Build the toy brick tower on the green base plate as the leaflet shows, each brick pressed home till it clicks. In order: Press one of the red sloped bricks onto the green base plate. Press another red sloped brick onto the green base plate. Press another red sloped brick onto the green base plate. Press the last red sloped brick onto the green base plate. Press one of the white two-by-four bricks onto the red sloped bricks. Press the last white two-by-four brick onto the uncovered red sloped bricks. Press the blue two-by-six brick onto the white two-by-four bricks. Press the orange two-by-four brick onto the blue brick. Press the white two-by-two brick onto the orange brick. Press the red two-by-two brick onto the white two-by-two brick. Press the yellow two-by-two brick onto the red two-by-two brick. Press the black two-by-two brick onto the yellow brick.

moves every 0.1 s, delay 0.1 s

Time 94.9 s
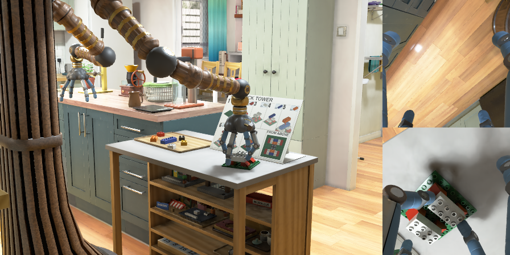C511 R551620717500600500412500547062t500460678i616500677m500542678r385500677e474519653 L330585937500600500564500423195t500610679i610500679m500390679r390500679e388521852

R498495500t500493500i516500491m500505500r484500491
R499489499i517500491m500504500r480500488
R499481500t500497501i521500487r480500488
R497467504i516500489r484500489e506488492
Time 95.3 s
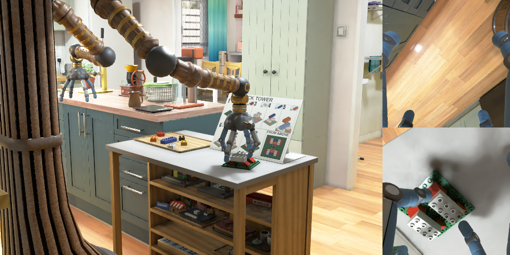C511 R551614717500600500412500547074t500453678i637500665m500547678r362500664e474518651 L330585937500600500564500423195t500610679i610500679m500390679r390500679e388521852

R492456509500501500500i511500491r490500492e507486490
R483455522i506500495r495500495
R473463536r495500496
R467476545500501501500i504500496r497500497
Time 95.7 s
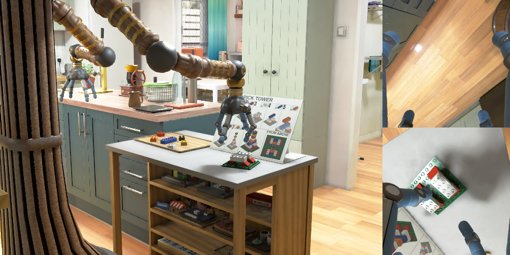C511 R544598726501600500412500547074t500453679i644500660m500547678r359500662e475514648 L330585937500600500564500423195t500610679i610500679m500390679r390500679e388521852

R464487550i502500498
R462495552i502500498r495500496
R462498552500501500500r495500496
R462499551
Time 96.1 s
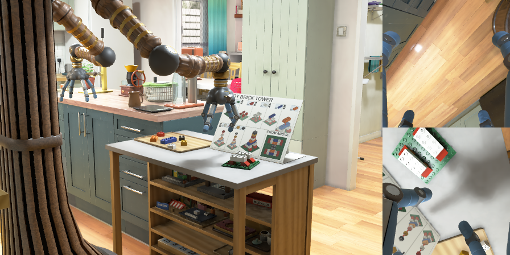C511 R527595751500600500413500549074t500453679i644500660m500547678r356500660e477519657 L330585937500600500564500423195t500610679i610500679m500390679r390500679e388521852

R461500551r496500497
R462501551500501500500
R463502550
R465504547e505508536
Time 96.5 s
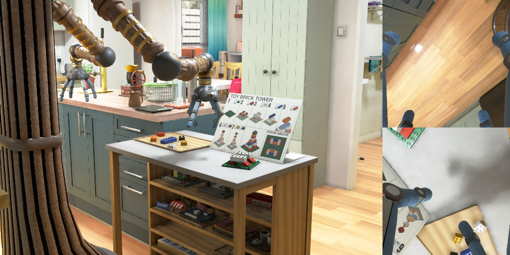C511 R511596773500600499414501550074t500453679i644500659m500547678r355500658e478525672 L330585937500600500564500423195t500610679i610500679m500390679r390500679e388521852

R469507541501501501500
R480510526
R490511512
R497507502
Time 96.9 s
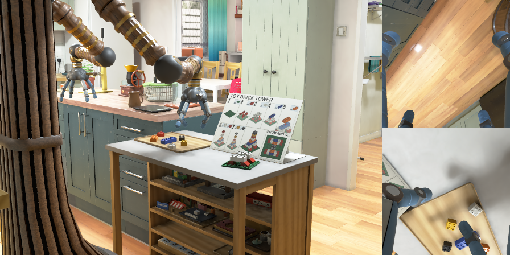C511 R503600784500600499414500551074t500453679i644500659m500547678r355500658e478528682 L330586938500600500564500423195t500610679i610500679m500390679r390500679e388521852

hold
hold
hold
hold
hold
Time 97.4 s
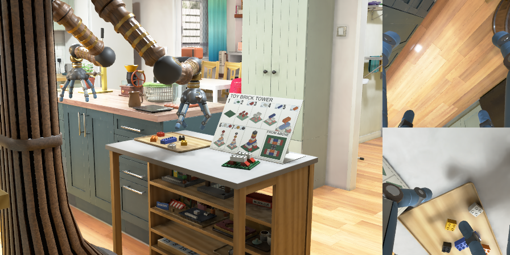C511 R504600783499600500414499551074t500453679i644500659m500547678r355500658e478528682 L330585938500600500564500423195t500610679i610500679m500390679r390500679e388521852

R500500499
hold
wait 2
R499492500t500506500i502500498m500495500
R497485503t500511500m500490500
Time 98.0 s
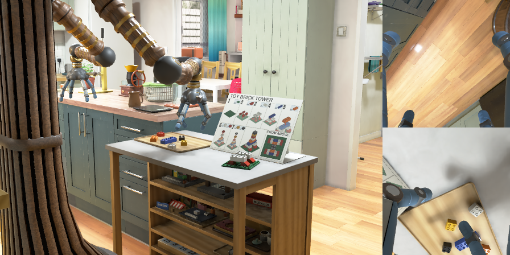C511 R503598784500600500414499551069t500456679i644500660m500545678r355500658e478528682 L330585937500600500564500423195t500610679i610500679m500390679r390500679e388521852

R489478513t500512500m500489501
R481475524t500511500m500489500
R473479536t500505500m500495500
R468487542500501499500t500503500m500494500
